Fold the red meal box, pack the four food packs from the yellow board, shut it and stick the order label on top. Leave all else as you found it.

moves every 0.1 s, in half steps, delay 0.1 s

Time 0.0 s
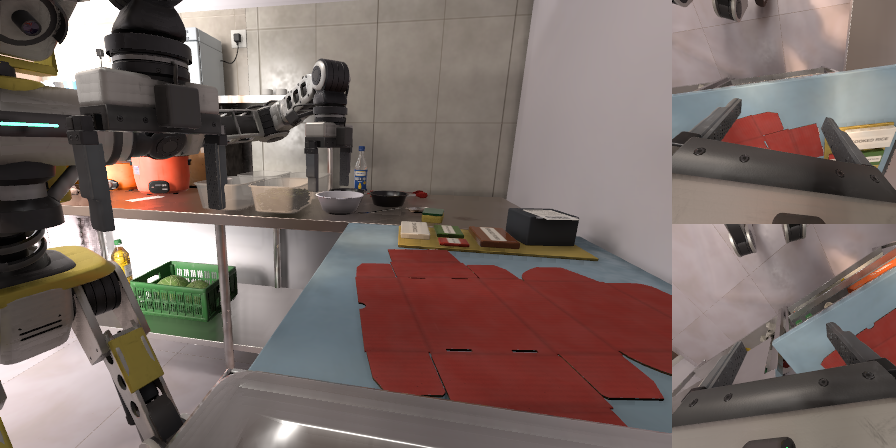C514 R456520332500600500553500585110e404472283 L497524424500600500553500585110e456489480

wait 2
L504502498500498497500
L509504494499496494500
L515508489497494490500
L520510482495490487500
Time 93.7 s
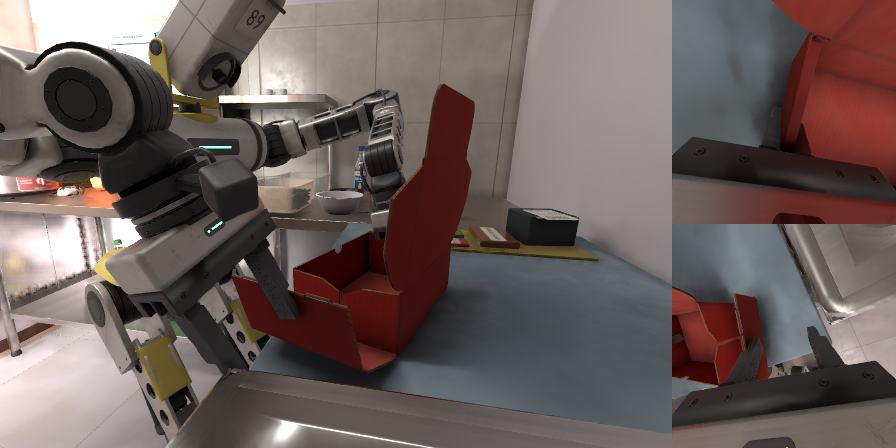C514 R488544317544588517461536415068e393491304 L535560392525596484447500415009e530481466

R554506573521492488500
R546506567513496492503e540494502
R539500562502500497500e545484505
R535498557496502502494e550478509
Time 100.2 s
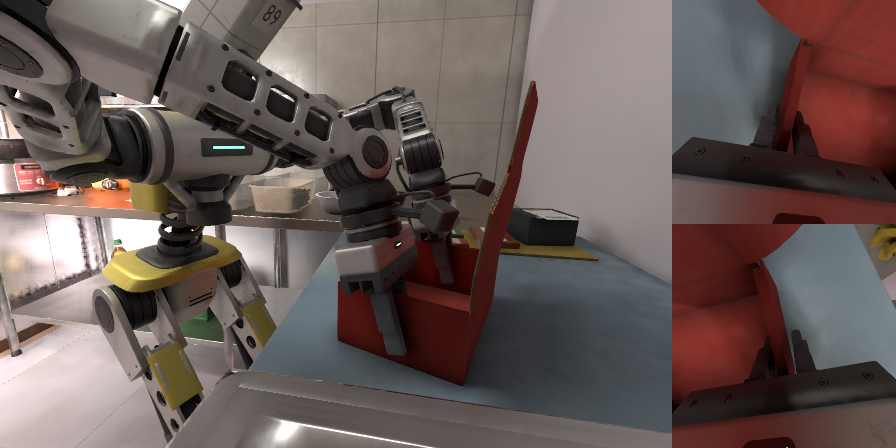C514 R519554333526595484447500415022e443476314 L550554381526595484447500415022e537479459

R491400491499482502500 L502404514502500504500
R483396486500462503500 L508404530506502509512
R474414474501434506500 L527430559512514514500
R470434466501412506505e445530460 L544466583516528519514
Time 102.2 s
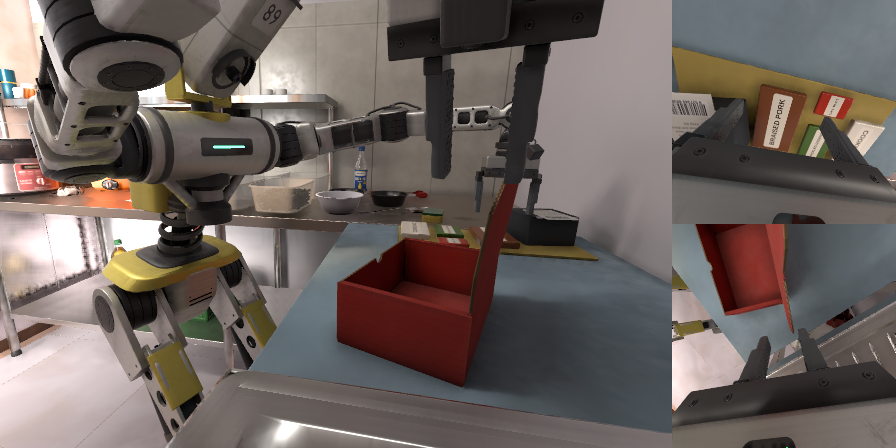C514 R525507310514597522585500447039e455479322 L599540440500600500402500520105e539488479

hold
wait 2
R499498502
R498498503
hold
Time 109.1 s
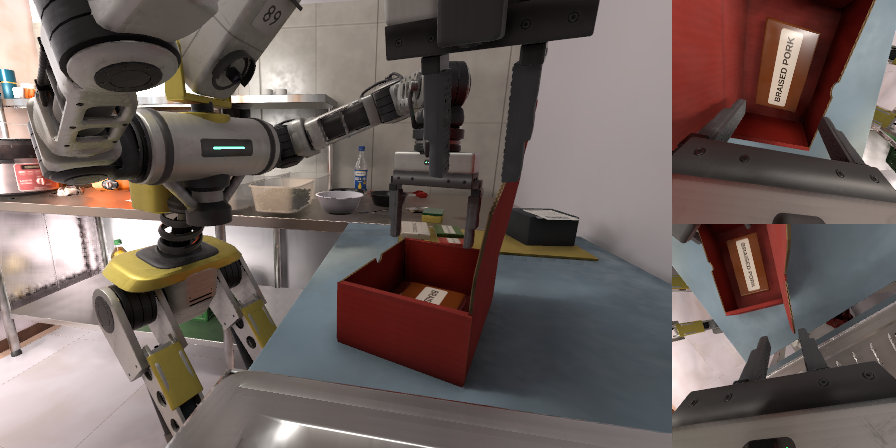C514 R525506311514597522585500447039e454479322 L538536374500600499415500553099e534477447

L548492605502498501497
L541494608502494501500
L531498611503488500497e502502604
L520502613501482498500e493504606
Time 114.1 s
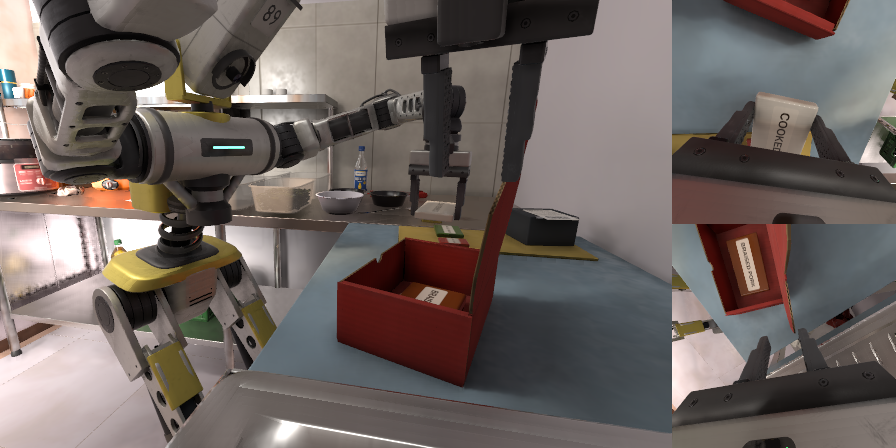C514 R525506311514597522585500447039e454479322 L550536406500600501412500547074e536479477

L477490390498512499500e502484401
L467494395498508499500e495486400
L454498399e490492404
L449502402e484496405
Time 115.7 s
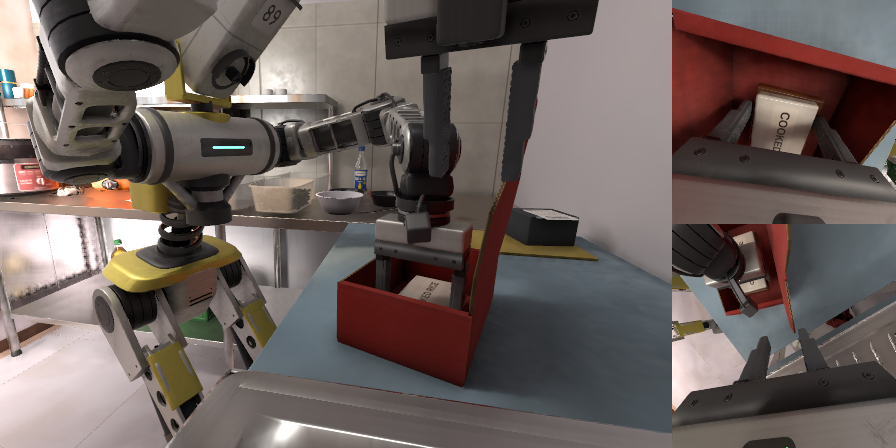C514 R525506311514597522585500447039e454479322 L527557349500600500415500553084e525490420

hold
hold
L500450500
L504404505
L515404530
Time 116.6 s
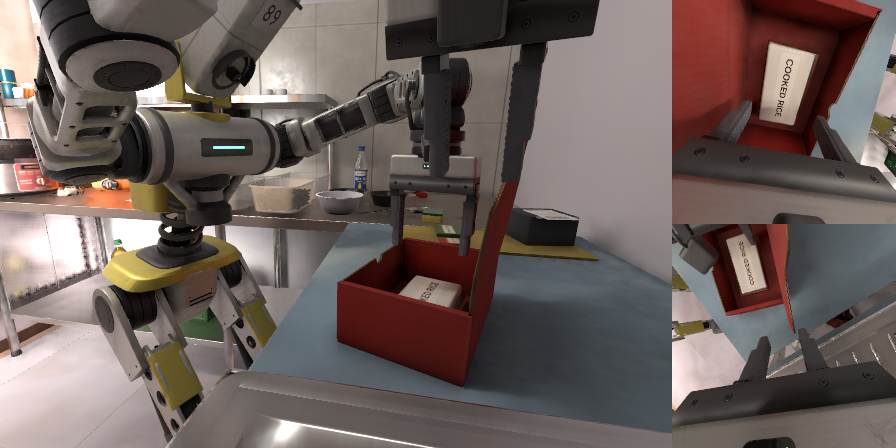C514 R525506311514597522585500447039e454479322 L536537367501600499415501553084e532477439

L550492605
L550492605
L548492605502496501500
L546496604502490501500
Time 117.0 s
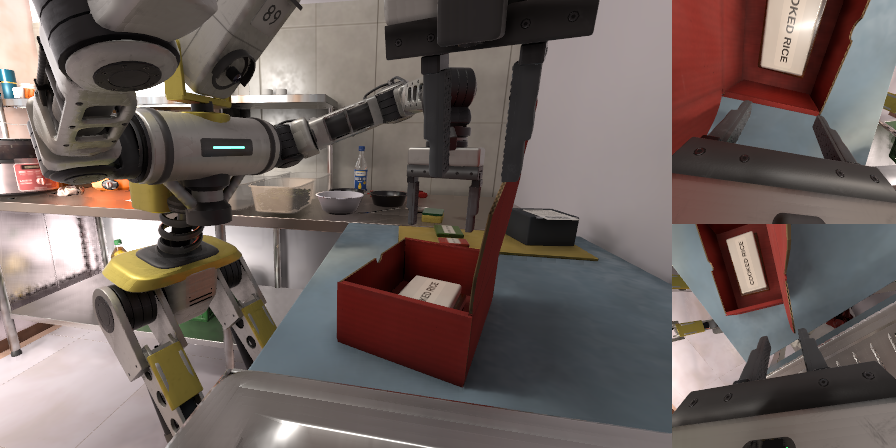C514 R525506311514597522585500447039e454479322 L547535390500600499414501552084e537477462

L545502606503486500500e498506592
L544504607503484500500e491508595
L542504606500480500500e488514590
L542504606500480500500
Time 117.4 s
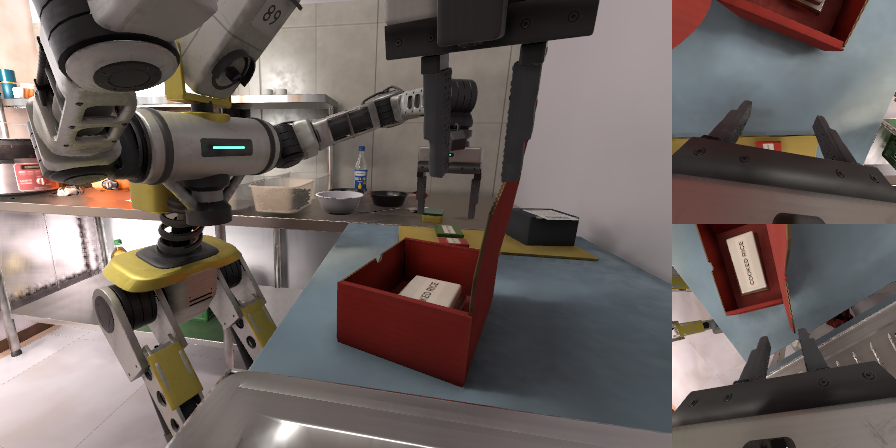C514 R525506311514597522585500447039e454479322 L556535414501600500409501541084e535480483

L542504606502480501500
L545504606502480501500
L544504607502480501500
L542506606501482498500
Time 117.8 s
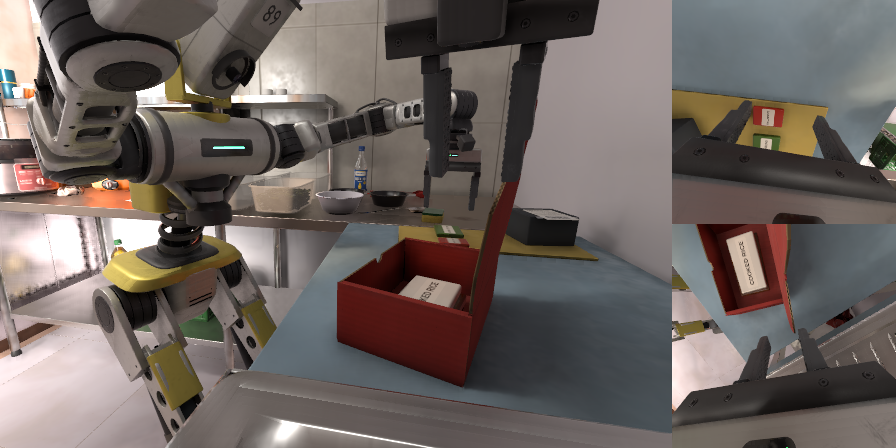C514 R525506311514597522585500447039e454479322 L566536437500600500404500526084e530486500

L542508606501486498500e473524555
L542512606502492501500e473522547
L543514602500496500500e473520542
L537514593e477518533
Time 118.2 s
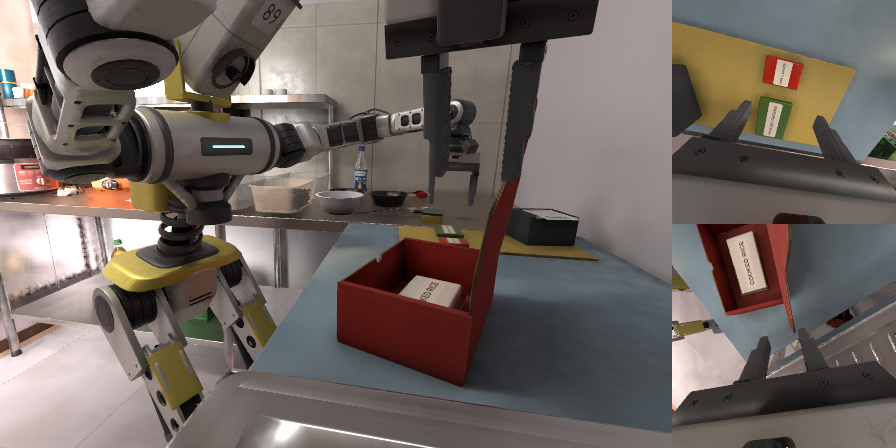C514 R525506311514597522585500447039e454479322 L575539460500600500402500519084e524491511

L530508575e484518523
L517504542
L506502512
hold
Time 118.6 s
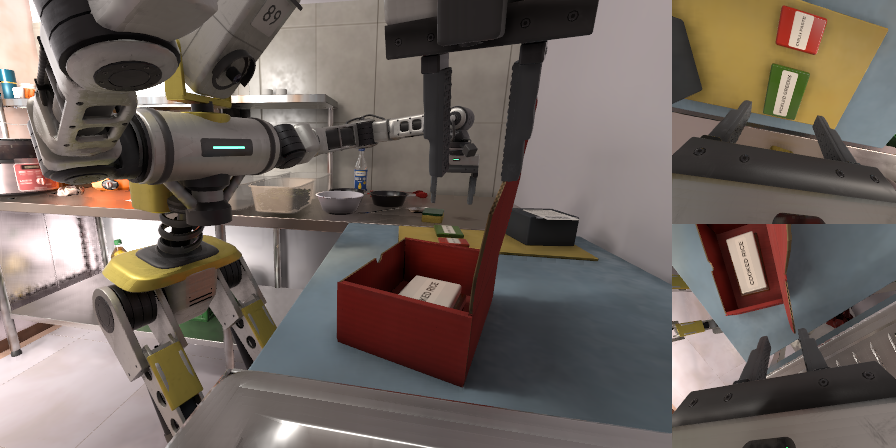C514 R525506311514597522585500447039e454479322 L579540471500600500402500519084e522494514

hold
L501534498
L501568498500502500500
L500582500
L498576499
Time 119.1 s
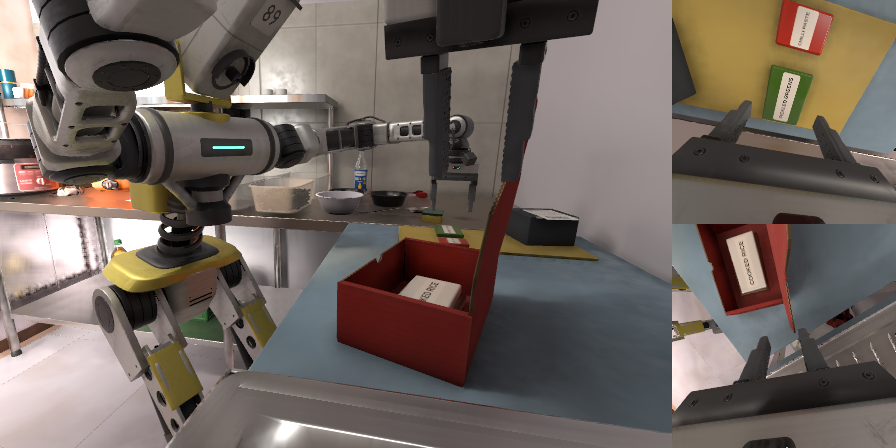C514 R525506311514597522585500447039e454479322 L580547471500600500402500520084e522495514

L498556499
L500534500
L500516500
hold
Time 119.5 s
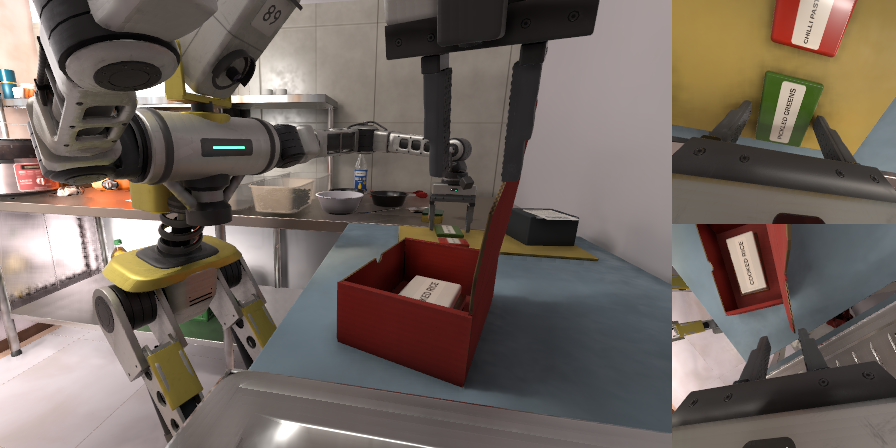C514 R525506311514597522585500447039e454479322 L579560471500600500402500520084e522498514

hold
L500498500500500500475
hold
hold
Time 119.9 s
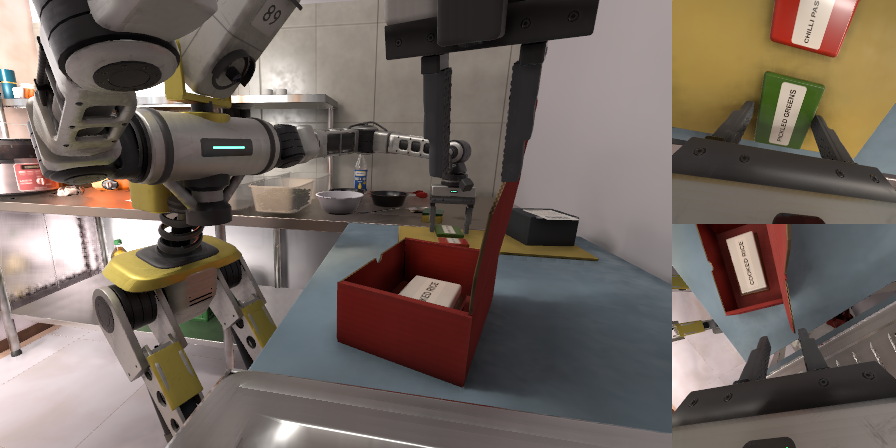C514 R525506311514597522585500447039e454479322 L579560471500600500402500520069e522498514

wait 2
L500492500
L500482500
L500472500
L500466500
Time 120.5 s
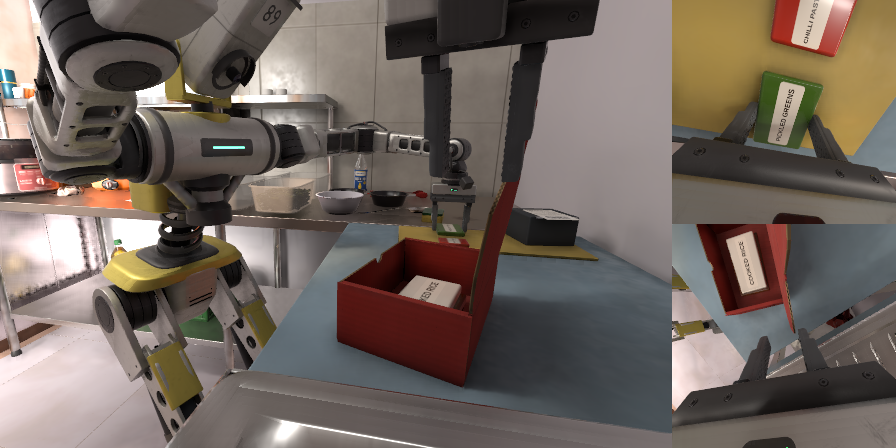C514 R525506311514597522585500447039e454479322 L579558471500600500402500520069e522497514

L500476500
hold
hold
hold
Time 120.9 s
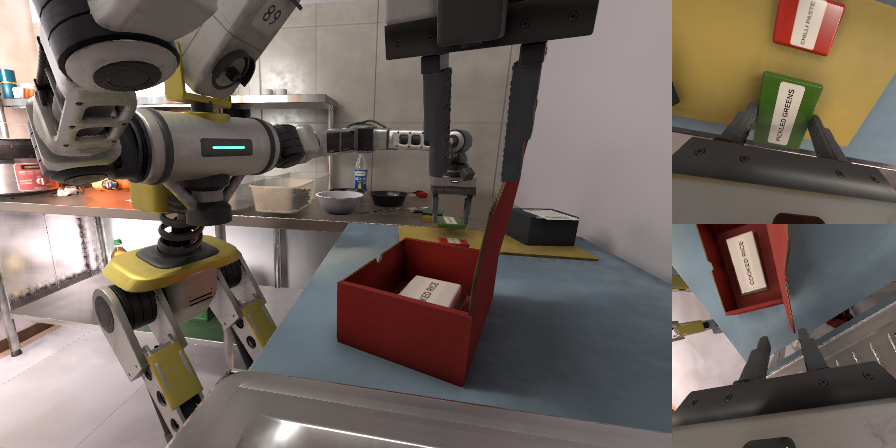C514 R525506311514597522585500447039e454479322 L580554471500600500402500520069e522497514

L494460474500502500500
L486426444500504500500e513466478
L473434417501508498500e520462468
L464464406502512501500
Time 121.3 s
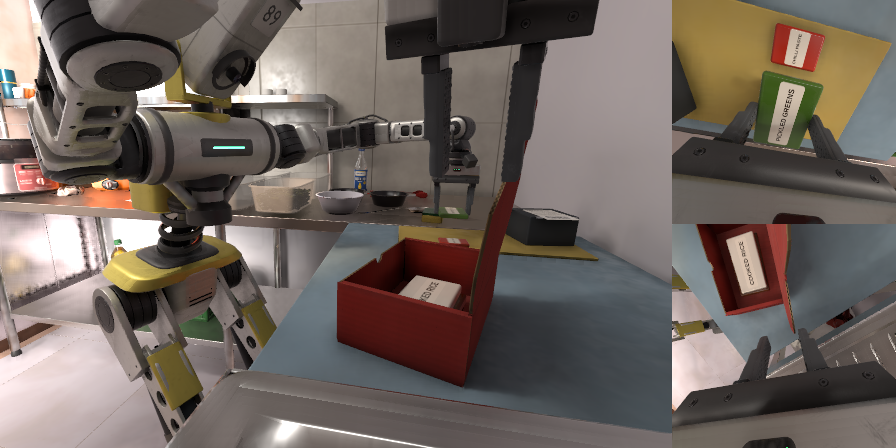C514 R525506311514597522585500447039e454479322 L576543460501600500403501523069e525492510

L460482398500516503500
L460486395500516500500
L458488397498516499500
L458488397497518500500e524470439
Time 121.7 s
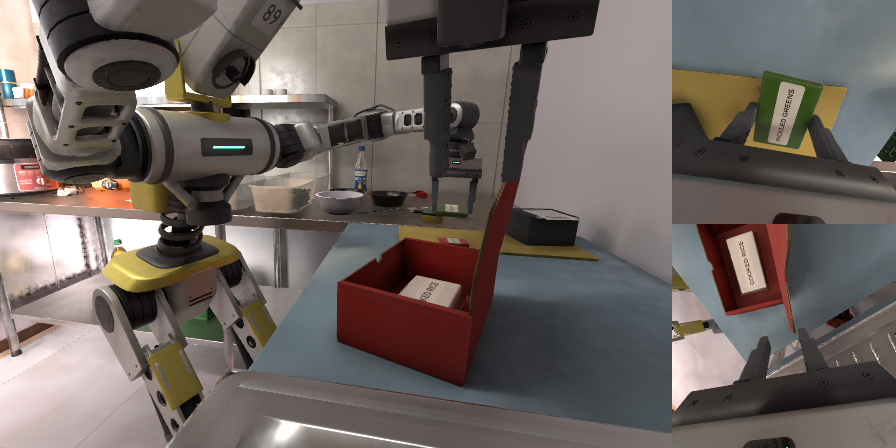C514 R525506311514597522585500447039e454479322 L567539437501600501406500535069e531486499

L460488395499518502500
L460488395500516500500
L458490397500516500500
L458488397498516499500
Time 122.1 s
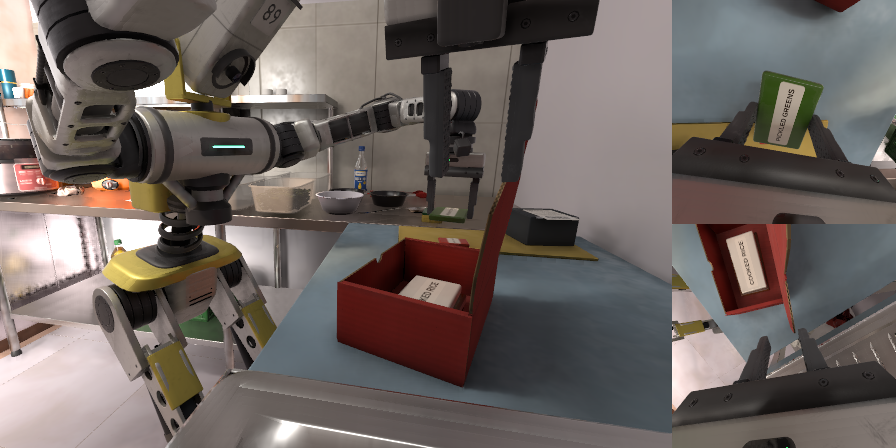C514 R525506311514597522585500447039e454478322 L558537414500600501412500547069e536481482

L456490397498512499500e507478414
L454496399500508500500e501480412
L452498399e498490410
L449500400e494496409
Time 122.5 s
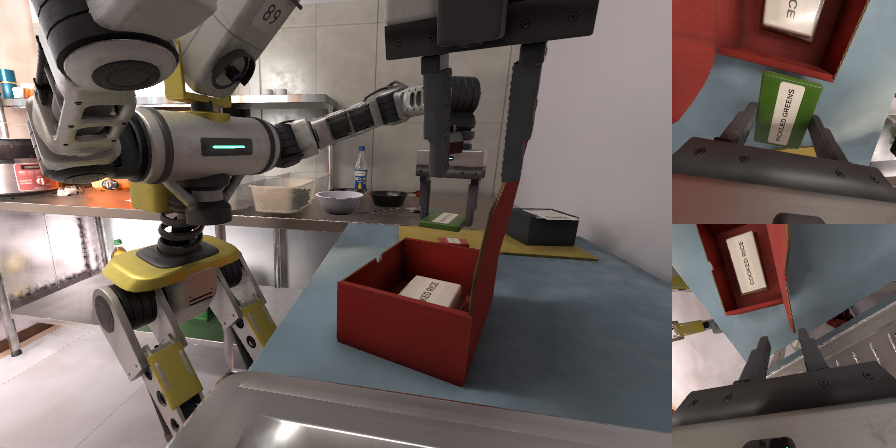C514 R525506311514597522585500447039e454479322 L548536391501600501415500552069e537477462

L448502401e486494409
L449506402e480498407
L455518404e476508409
L465532411
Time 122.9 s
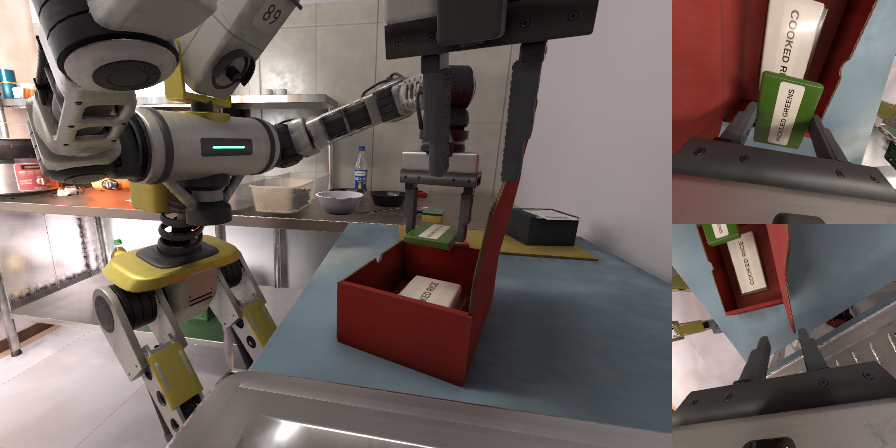C514 R525506311514597522585500447039e454479322 L537538370500600501415500552069e533477441

L477560432498502499500
L487580456
L495566479
L499534494497500500510
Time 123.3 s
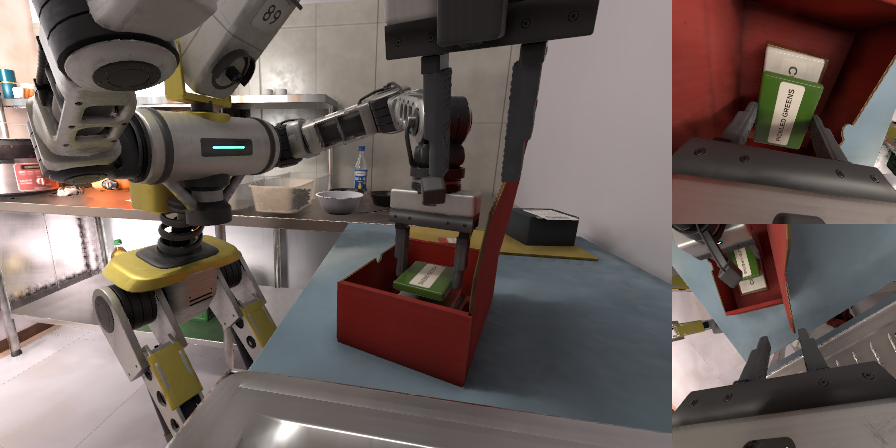C514 R525506311514597522585500447039e454479322 L533552359501600501415500553069e530485429

L502512501
L500504503500500500500
hold
hold
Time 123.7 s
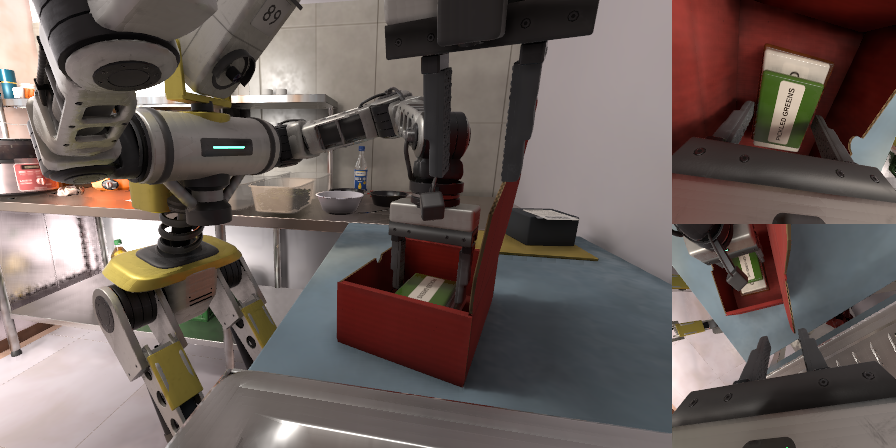C514 R525506311514597522585500447039e454479322 L533553359501600500415500553079e530486430

L502500501
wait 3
L502452504
L505410513
L519416546
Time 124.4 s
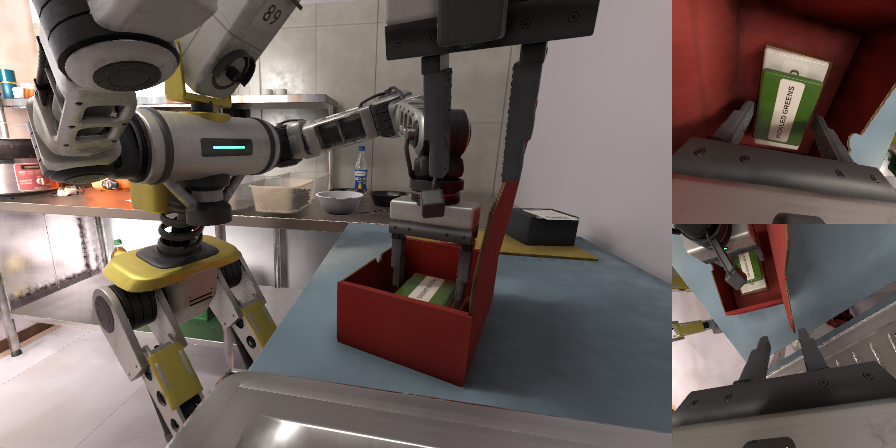C514 R525506310514597522585500447039e454479322 L534550359500600500415500553079e530484431

L535450579
L543472597e524476593
L544484603
L544490603502498501500
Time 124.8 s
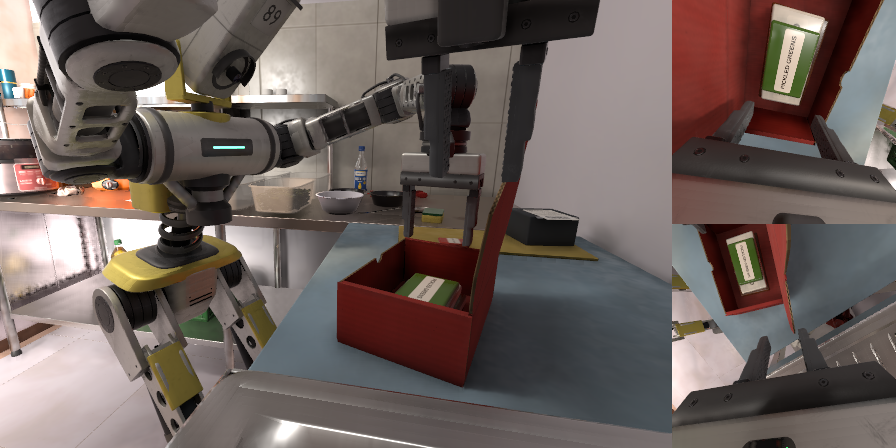C514 R525506311514597522585500447039e454479322 L540536374501600500415501553079e534477446

L546494604502494501503
L547496603500486500500
L550502602500478500503
L550506602502474501500e492508583
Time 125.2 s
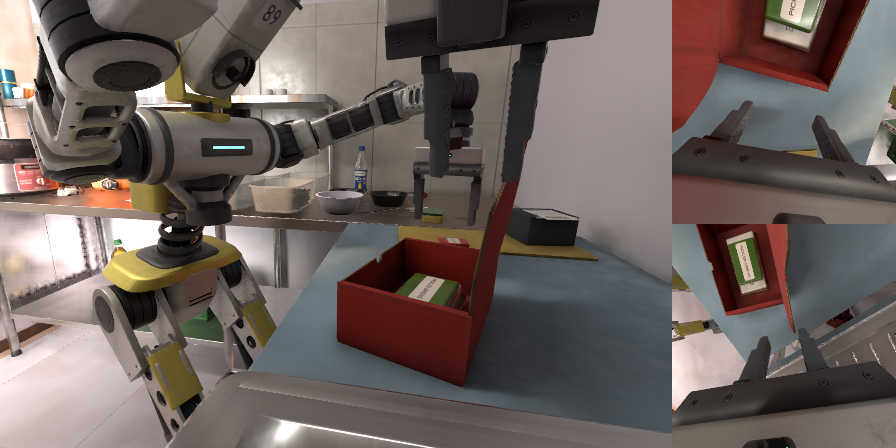C514 R525506311514597522585500447039e454479322 L552535400501600499411501546083e537478473

L550506602503472500500
L550506599503472500500
L550508599502474501503
L551510600500480500500
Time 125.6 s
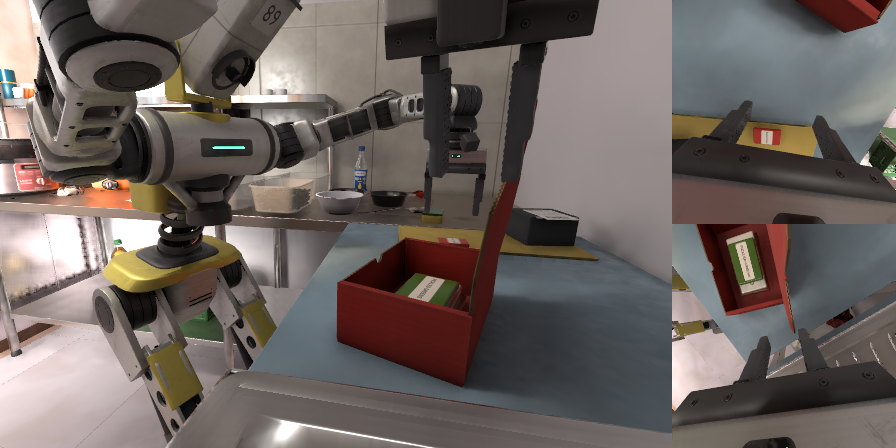C514 R525506311514597522585500447039e454479322 L563536422500600500404500527086e534482490

L550514599500488500500
L543516587
L533514570e484512536
L520508541
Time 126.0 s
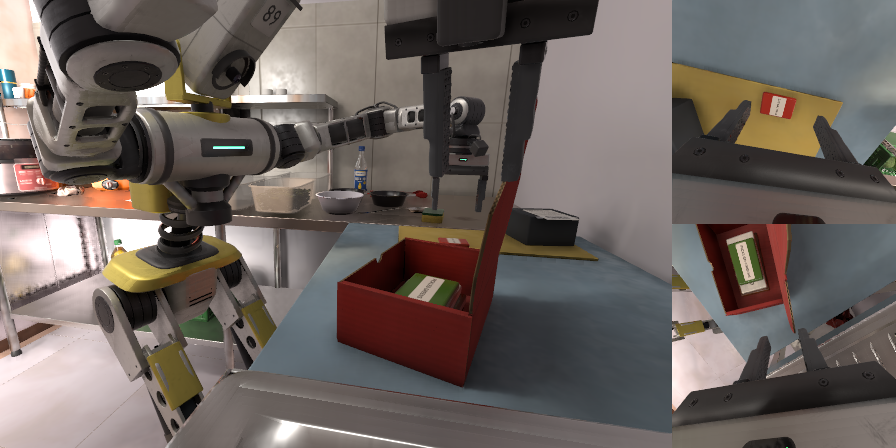C514 R525506311514597522585500447039e454479322 L573539442500600500402500519086e530487501

hold
hold
hold
L500534497
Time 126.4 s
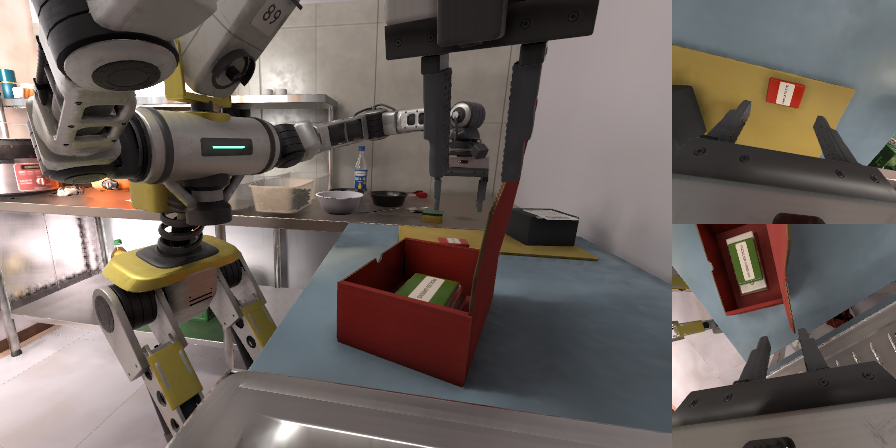C514 R525506311514597522585500447039e454479322 L574540446500600500402500520086e529487502

L500568497
L501582498
L498574499
L500556500
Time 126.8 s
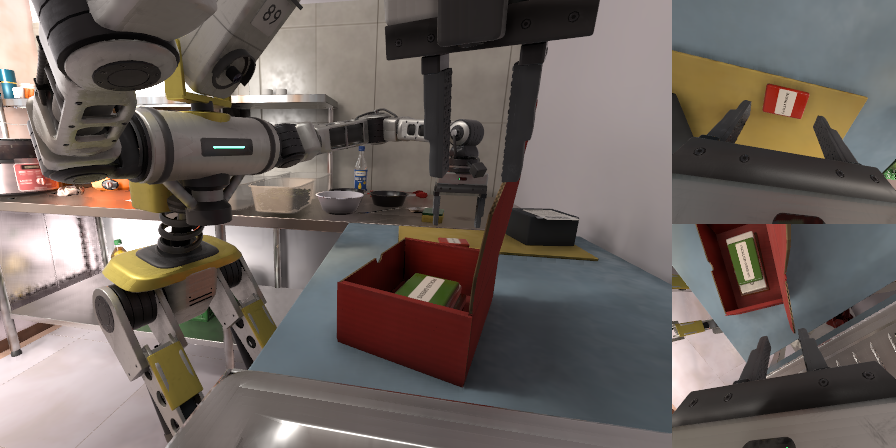C514 R525506311514597522585500447039e454479322 L574554445500600501402500520086e531492502

L500534500
L500516500
hold
hold
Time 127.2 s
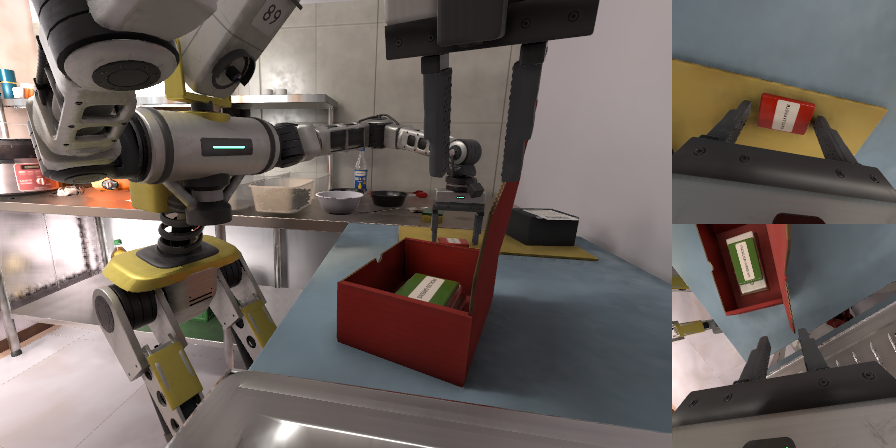C514 R525506311514597522585500447039e454478322 L574560445500600500402500520086e531493501

L500498500500500500474
hold
hold
hold
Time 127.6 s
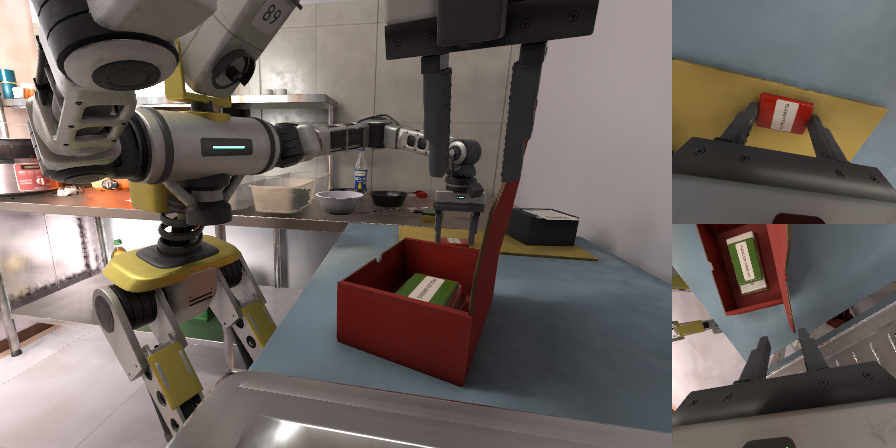C514 R525506311514597522585500447039e454478322 L574560445500600500402500519066e531493501

hold
L501492498
L501484498500500500492
L500472500
L499466502500500500504
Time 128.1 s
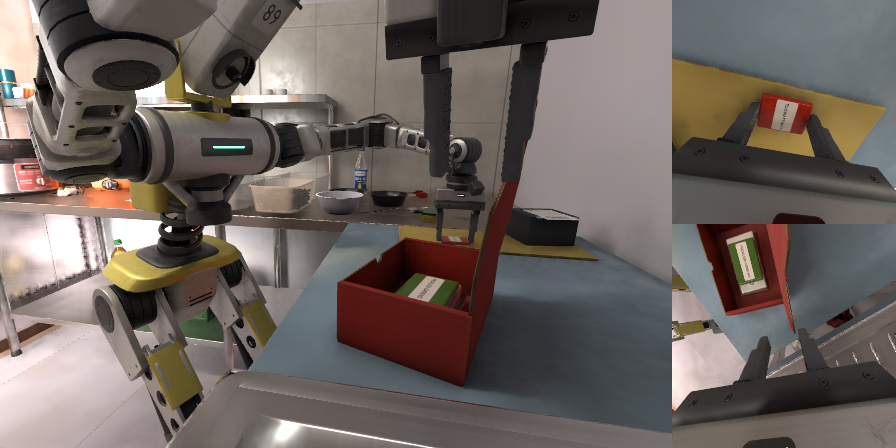C514 R525506311514597522585500447039e454478322 L574559445500600500402500520065e531493501

L500476500
L500492500
hold
hold
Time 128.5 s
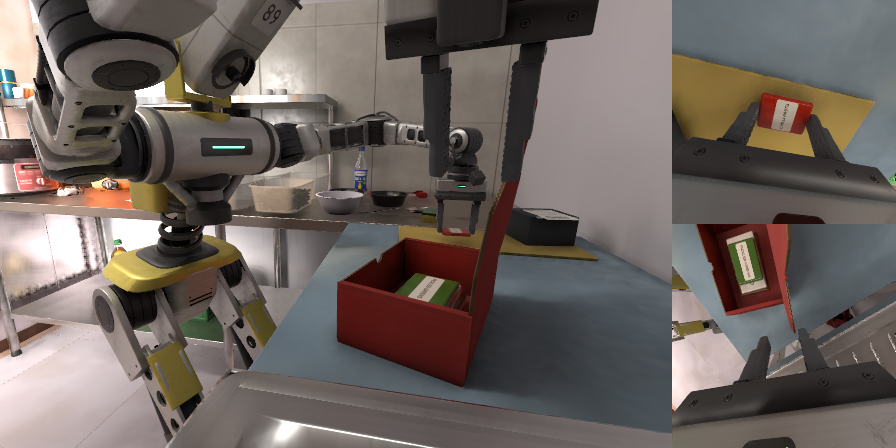C514 R525506311514597522585500447039e454479322 L574554445500600500402500520065e530492502

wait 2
L494462474e503478485
L484428447500504500500e510460465
L469434424501512498500
L457460413500518500500
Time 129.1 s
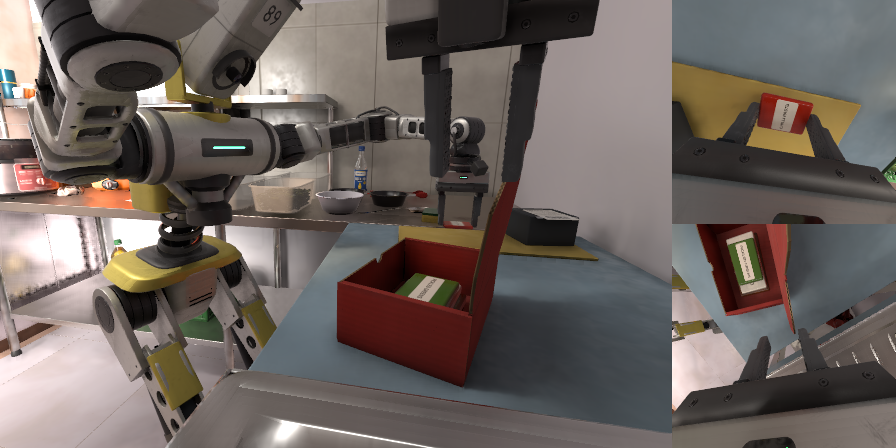C514 R525506311514597522585500447039e454479322 L572544437501600500402501522065e532486496

L451476406500520500500
L450482405500522500500
L448484404500524500500
L448486404499524502500e510476428
